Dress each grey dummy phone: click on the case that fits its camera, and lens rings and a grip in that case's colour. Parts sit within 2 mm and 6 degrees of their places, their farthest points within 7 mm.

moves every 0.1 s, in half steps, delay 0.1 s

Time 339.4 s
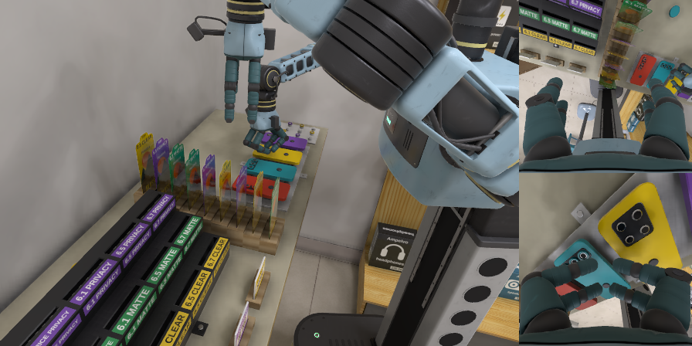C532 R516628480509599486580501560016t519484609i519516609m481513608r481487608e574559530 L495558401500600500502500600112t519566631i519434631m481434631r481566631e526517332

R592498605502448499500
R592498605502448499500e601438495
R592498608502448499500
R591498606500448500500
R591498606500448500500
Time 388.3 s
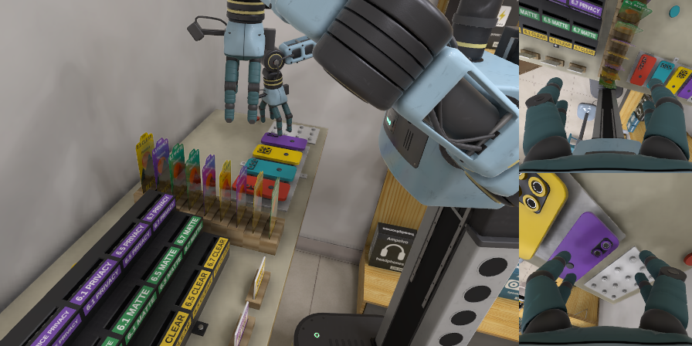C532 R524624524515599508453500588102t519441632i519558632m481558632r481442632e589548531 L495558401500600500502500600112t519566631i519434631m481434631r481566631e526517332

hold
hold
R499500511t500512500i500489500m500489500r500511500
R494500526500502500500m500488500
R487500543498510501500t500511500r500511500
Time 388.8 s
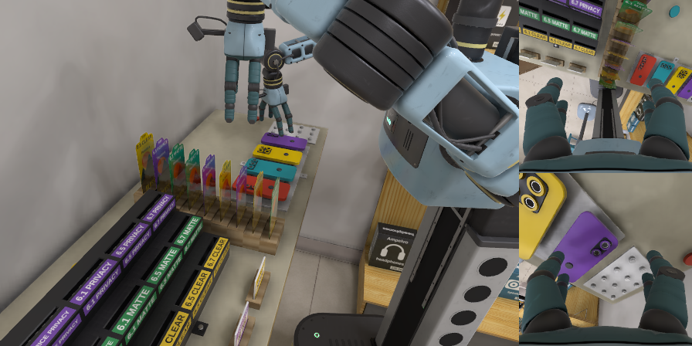C532 R524624524515599508453500588105t519440632i519561632m481561632r481439632e589548531 L495558401500600500502500600112t519566631i519434631m481434631r481566631e526517332

R483500557498520504500t500510499i500491499m500491499r500510499
R481500567500526506500t500511499i500490499m500490499r500510499
R479498571498532507500t500511500i500490500m500490500r500511500
R479498574499534508500t500512500i500489500m500489500r500511500
R477498575499534508500t500513500i500488500m500488500r500512500
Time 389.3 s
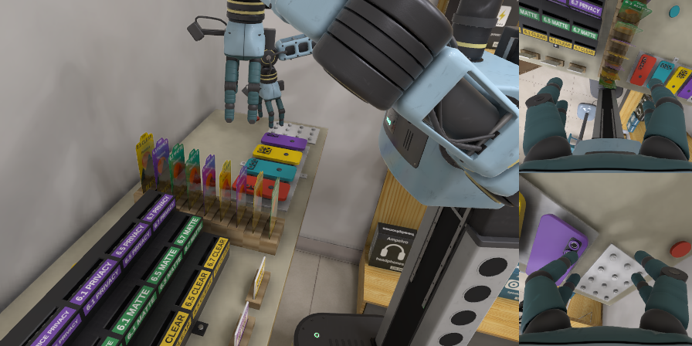C532 R520624537514599504467501594073t519457631i519546631m481546631r481455631e587549531 L495558401500600500502500600112t519566631i519434631m481434631r481566631e526517332

R477500575499534508500t500512500i500489500m500489500r500511500
R477500575499534508500t500512500i500489500m500489500r500512500
R479500574501534507500t500505500i500488500m500488500r500512500
R479500574502536509500t500505500i500490500m500490500r500505500
R479502574502536509500t500503500i500494500m500494500r500505500
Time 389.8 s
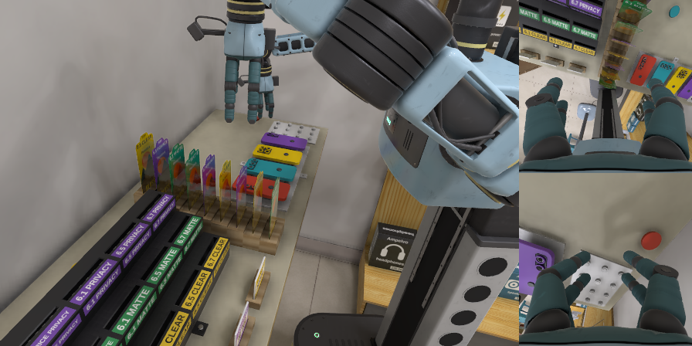C532 R515624552509600500490501600042t519472631i519530632m481530632r481471631e583552531 L495558401500600500502500600112t519566631i519434631m481434631r481566631e526517331

R479506574502536509500t500502500i500497499m500497499r500503499
R480514572502534509500t500506499i500492498m500492498r500510498
R481522567502534509500t500501500i500499500m500498500r500502500
R483534557504534507500
R486544546504532507500r500498501
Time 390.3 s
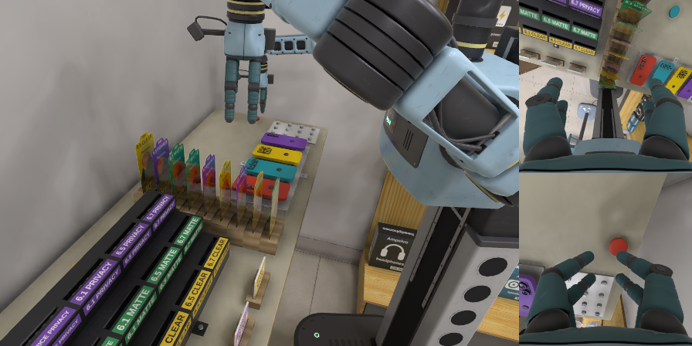C532 R510627566504600498515501599030t519477631i519523631m481523631r481477631e576558530 L495558401500600500502500600112t519566631i519434631m481434631r481566631e526517331

R492548531505526506500i500501500
R497544515504518505500t500499500m500501500
R500528506
R503514500
R503504497501502502500
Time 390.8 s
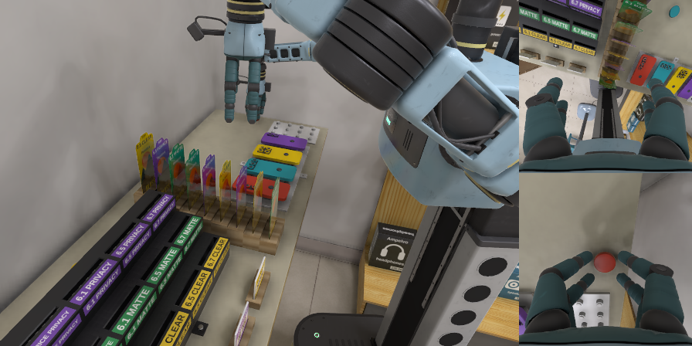C532 R509635571500600500529500596033t519475631i519525631m481525631r481475631e570562529 L495558401500600500502500600112t519566631i519434631m481434631r481566631e526517331

hold
hold
R502498499
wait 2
R502508496t500505500i500495500m500495500r500505500
R502518493
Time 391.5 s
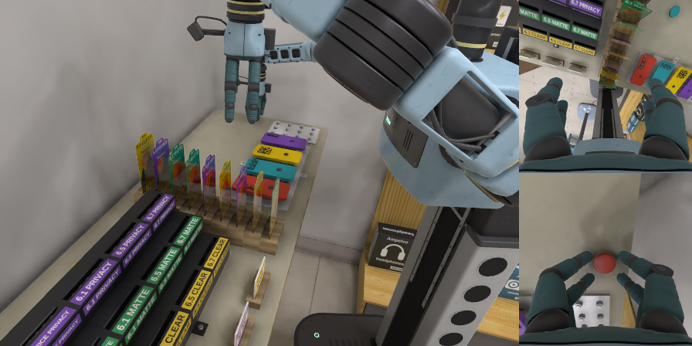C532 R509636572500600500530500596033t519475631i519525631m481525631r481475631e570563529 L495559401500600500502500600112t519566631i519434631m481434631r481566631e526517331

R503518495i500495500m500495500r500505500
R502510496t500505500i500495500m500495500r500505500
Rt500505500i500495500m500495500r500505500
Rt500505500i500495500m500495500r500505500
Rt500505500i500495500m500495500r500505500
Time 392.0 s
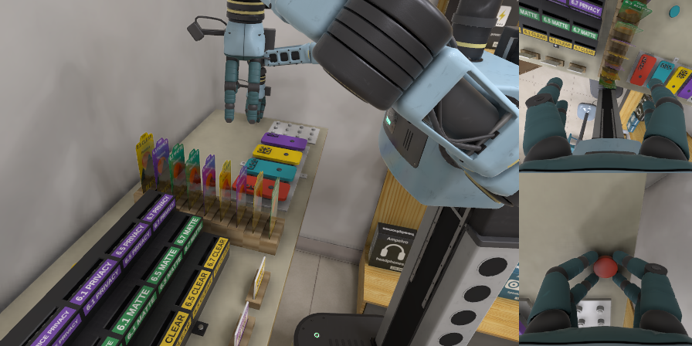C532 R509639571500600500530500596018t519483631i519517631m481517631r481483631e570563529 L495559401500600500502500600112t519566631i519434631m481434631r481566631e526517331

Rt500505500i500495500m500495500r500505500
Rt500501500i500499500m500499500r500501500
Rt500503499i500495498m500494498r500506498
Rt500504498i500491496m500490496r500509496
hold
R503494497m500492497
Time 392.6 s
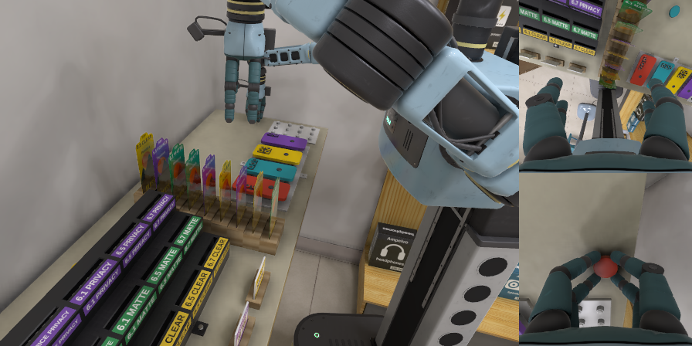C532 R509639571500600500530500596012t519486631i519514631m481515631r481485631e570564529 L495559401500600500502500600112t519566631i519434631m481434631r481566631e526517331

R503476497i500493498
R503454495
R503424476
R504408452
R506414418
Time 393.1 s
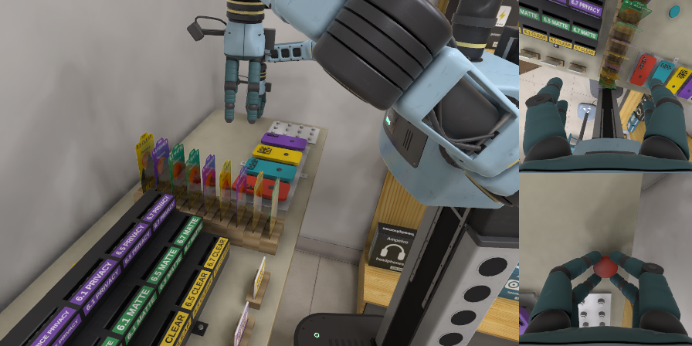C532 R509633570500600500530500596011t519487631i519514631m481514631r481486631e572561530 L495559401500600500502500600112t519566631i519434631m481434631r481566631e526517331

R510436386
R512462363
R513482352
R515492348
R514496346
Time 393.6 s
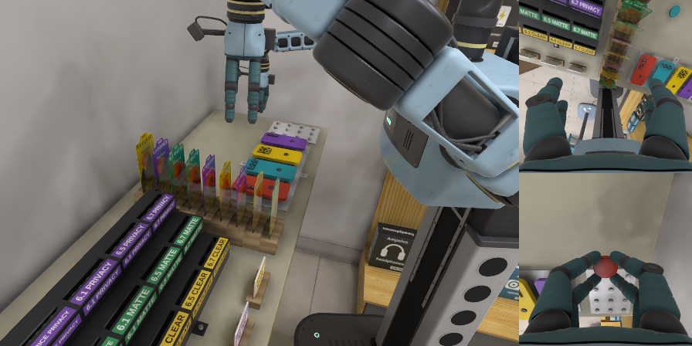C532 R510621550499600501529499596011t519487631i519514631m481514631r481486631e583551531 L495558400500600500502500600112t519566631i519434631m481434631r481566631e526517331

R512498345e510498502
R512500345e498508501
R512500345
R512500345
R512498345
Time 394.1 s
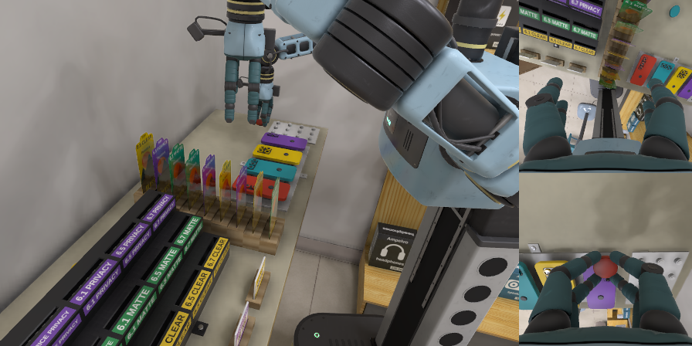C532 R511621523500600501530499596011t519487631i519514631m481514631r481486631e586550531 L495559401500600500502500600112t519566631i519434631m481434631r481566631e526517332

R512498345
R512498345
R511498346
R512500348e415550481
R512498348
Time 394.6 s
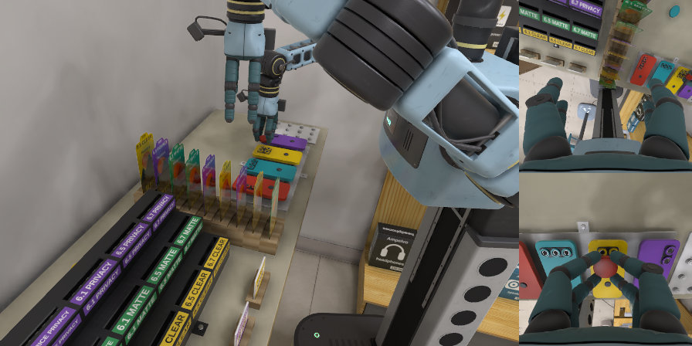C532 R514621490500600501530499596011t519487631i519514631m481514631r481486631e577556531 L495558401500600500502500600112t519566631i519434631m481434631r481566631e526517332

R512498348
R512498348
R512500351
R511504359
R509510382
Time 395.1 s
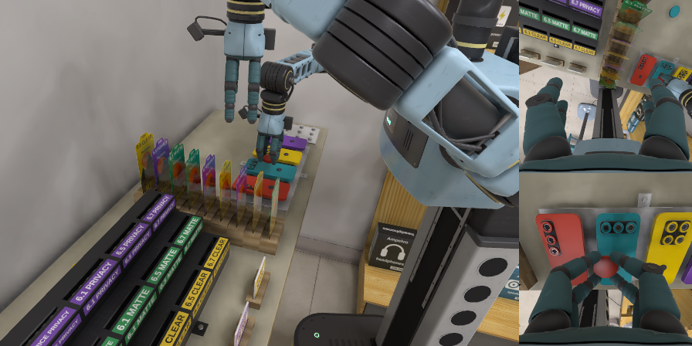C532 R515621460500600501530500596011t519487631i519514631m481514631r481486631e557568523 L495559401500600500502500600112t519566631i519434631m481434631r481566631e526517332

R508514411
R506512445
R505506472
hold
hold
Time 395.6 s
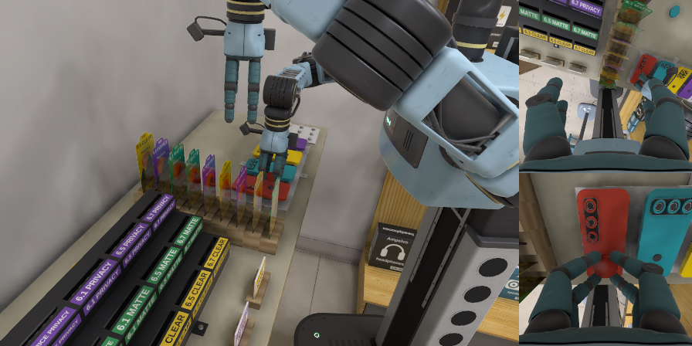C532 R516623443500600500530500595011t519487631i519514631m481514631r481486631e545575513 L495559400500600500502500600112t519566631i519434631m481434631r481566631e526517332

hold
R502512499
R502524499
R503532500
R503530500
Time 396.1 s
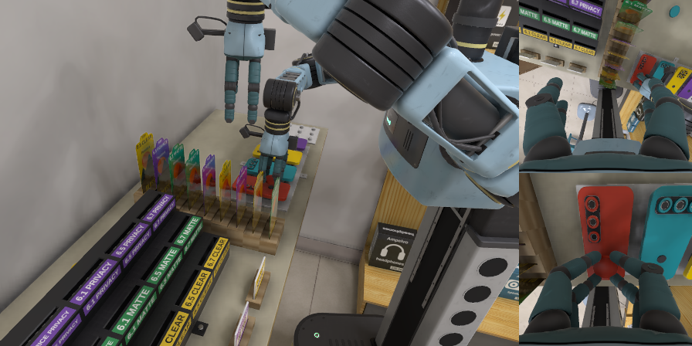C532 R516625442500600500530500595011t519487631i519514631m481514631r481486631e545576513 L495559400500600500502500600112t519566631i519434631m481434631r481566631e526517332

R503526500
R502520499
R502514499500500500500
hold
hold
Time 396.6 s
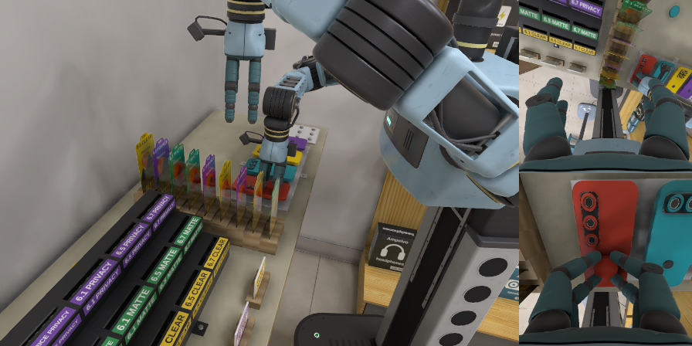C532 R517630443500600500530500596010t519487631i519514631m481514631r481486631e546578513 L495558400500600500502500600112t519566631i519434631m481434631r481566631e526517332

hold
R502504499i500495498m500494498r500505498
R502502499t500501499i500498499m500498499r500502499
R502500499t500499500i500501500m500501500r500499500
R502498499t500497500i500503500m500503500r500497500
R502492499t500495500i500505500m500505500r500495500
R502484499t500492500i500507500m500507500r500493500
R501478502i500508500m500507500
R500478503t500496501i500504500m500503500r500497500
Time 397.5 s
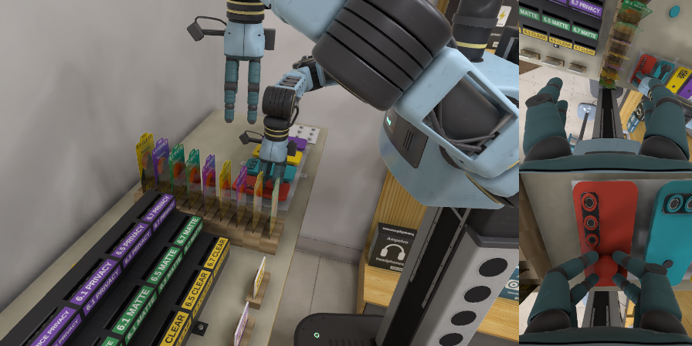C532 R516629442500600500530500595020t519482630i519518631m481519631r481481631e546577513 L495559400500600500502500600112t519566631i519434631m481434631r481566631e526517332

R500484503t500499501i500501500
R501490502
hold
hold
hold
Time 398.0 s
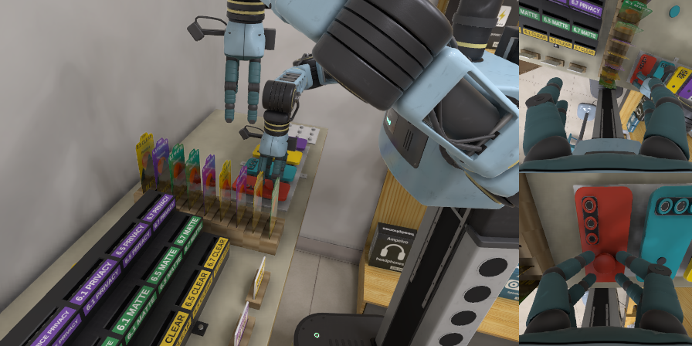C532 R516626443500600500530500595027t519478631i519522631m481522631r481478631e546576513 L495558400500600500502500600112t519566631i519434631m481434631r481566631e526517332

R497498508
R493498516
R490500525
R488502529
R490504525
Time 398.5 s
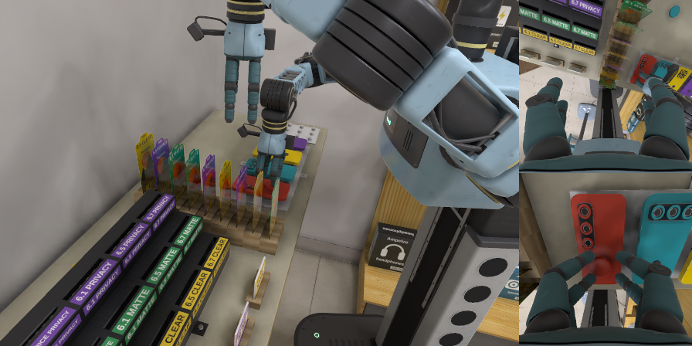C532 R515626446500600500530500595027t519478631i519522631m481522631r481478631e547575515 L495559400500600500502500600112t519566631i519434631m481434631r481566631e526517332

R493508516
R497516508
R500522503
R501526502r500500501
R500528503
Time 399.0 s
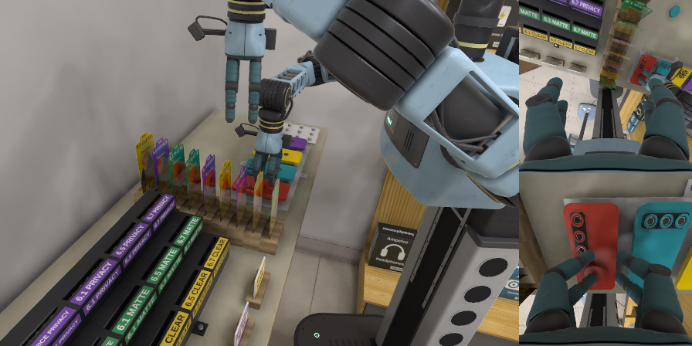C532 R514627448500600499530501596027t519478631i519522631m481522631r481479629e549575516 L496558400500600500502500600112t519566631i519434631m481434631r481566631e526517332

R501528504
R501522504r500498503
R502506506r500497504
R502490506r500496505
R502488506r500496505
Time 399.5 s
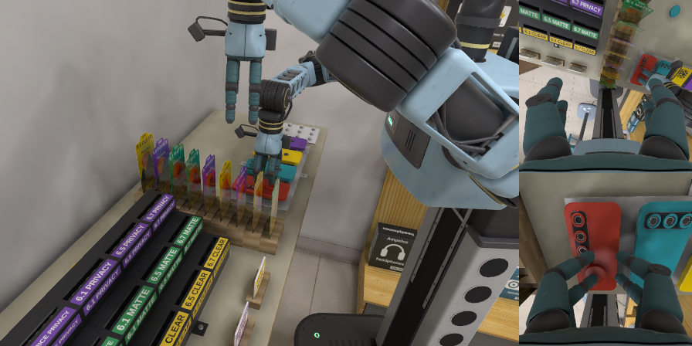C532 R514628448500600498530502596027t519478631i519522631m481522631r481480629e550575517 L495559400500600500502500600112t519566631i519434631m481434631r481566631e526517332

Rr500496504
hold
R502496499
hold
Rr500500499
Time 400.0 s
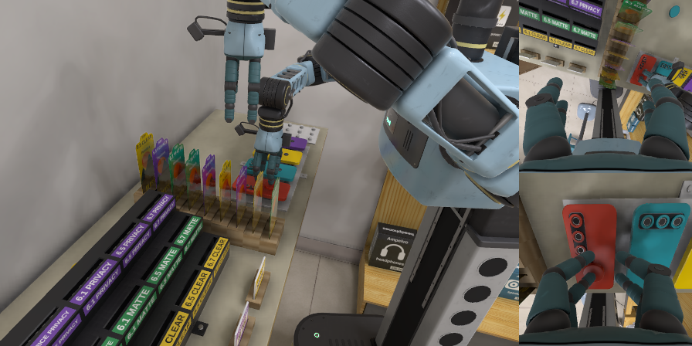C532 R514627449500600500530500595027t519478631i519522631m481522631r481476634e549575517 L495558401500600500502500600112t519566631i519434631m481434631r481566631e526517332

R500496500t500497500i500503500m500503500r500498498
R493488501r500499498
R478478505500496500500r500499498
R449478514500490500500
R419482522500482500500
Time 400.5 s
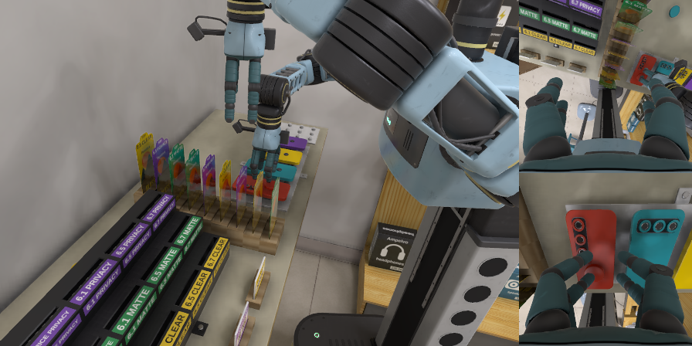C532 R512625449500600500529500596032t519476631i519524631m481524631r481475632e549574516 L495558401500600500502500600112t519566631i519434631m481434631r481566631e526517332

R394490530500476500500
R381494536500472500500
R374496537501470502500
R372498538501470502500
R371498539500470503500
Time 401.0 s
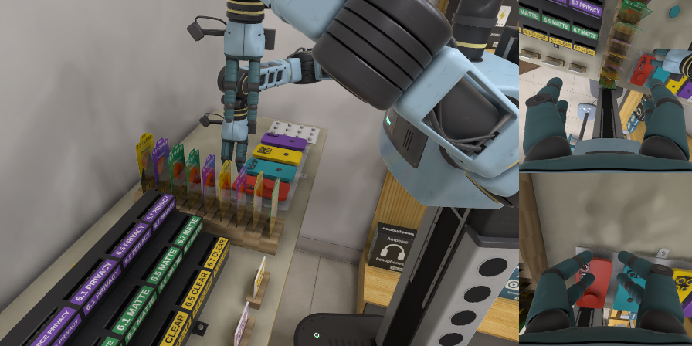C532 R489623456501600500512500599033t519475631i519525631m481525631r481475631e542573512 L495559401500600500502500600112t519566631i519434631m481434631r481566631e526517332

R371500539500470503500
R371504539500468503500
R375512538501468504500
R387534534501470504500
R406554528501472504500
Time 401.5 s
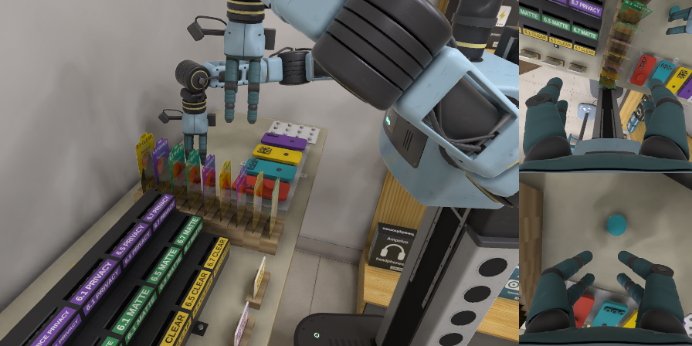C532 R466624463502600499493501600033t519475631i519525631m481525631r481475631e532571501 L495558400500600500502500600112t519566631i519434631m481434631r481566631e526517332

R437564519503478503500
R468562512503484503500
R488542505
R498524501
hold
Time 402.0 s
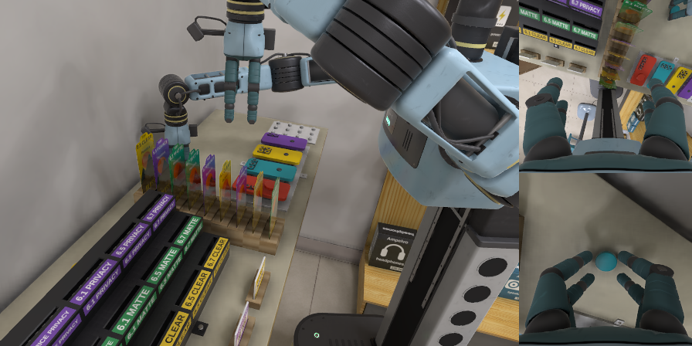C532 R453635467501600500479500598033t519475631i519525631m481525631r481475631e526572490 L495559400500600500502500600112t519566631i519434631m481434631r481566631e526517332

hold
hold
hold
R503510500t500506500i500496500m500495500r500505500
R503518500498498501500
R502518499t500506500i500496500m500495500
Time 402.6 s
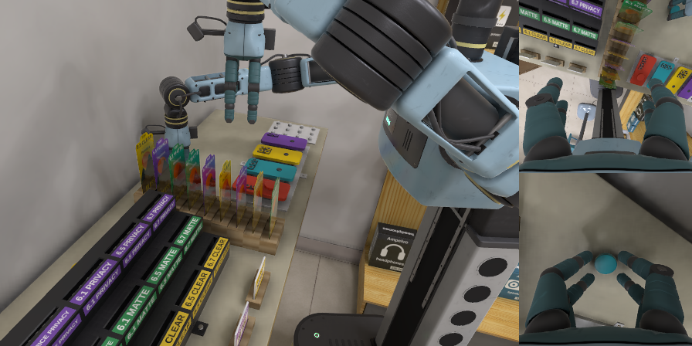C532 R453636467500600500478500598032t519476631i519524631m481524631r481476631e526572490 L495559400500600500502500600112t519566631i519434631m481434631r481566631e526517332

R502510499t500506500i500496500m500495500r500505500
Rt500506500i500496500m500495500r500505500
Rt500506500i500496500m500495500
Rt500506499i500496500m500495500r500505500
Rt500506500i500496500m500499500r500505500
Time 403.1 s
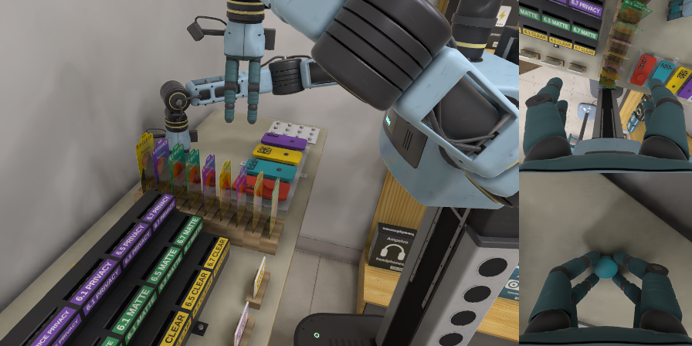C532 R453639467500600499478501597016t519486631i519518631m481517631r481483631e526573489 L495559400500600500502500600112t519566631i519434631m481434631r481566631e526517332

Rt499500500i500496500r500505500
Ri500496501r500499500
Rt500503498i500497499m500494498r500504498
Rt500508497i500493497m500489496r500509496
R502496499
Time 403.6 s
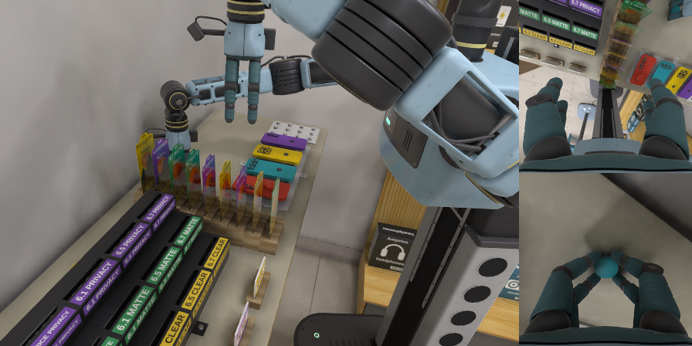C532 R453639467500600499478501597011t518487631i519515632m481517631r481485631e526573489 L495558400500600500502500600112t519566631i519434631m481434631r481566631e526517332

R504476499501502502500
R507452499501504502500
R526424499500512500500
R550406497500518500500
R587416497500524500500
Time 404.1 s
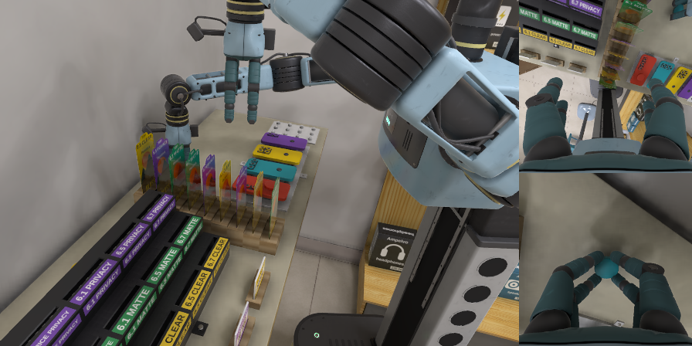C532 R454633467499600500480500598007t519490631i519514631m481516631r481486631e527572492 L495559400500600500502500600112t519566631i519434631m481434631r481566631e526517332

R618438497502528499500
R642464497500530497500
R652484496500530497500
R656492495499530496500
R659498495499530496500
